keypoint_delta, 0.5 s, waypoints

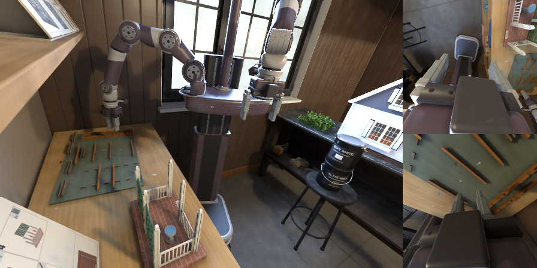R -426 470 880, 0 100 -1, -95 0 32, 31. L 215 204 568, 0 100 0, -99 0 -14, 94. Base. Camera 1448, 5 46 89, 99 -11 0

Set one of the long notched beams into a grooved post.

R423546592480500476520500529 L500500500500500500500500500 B500500500
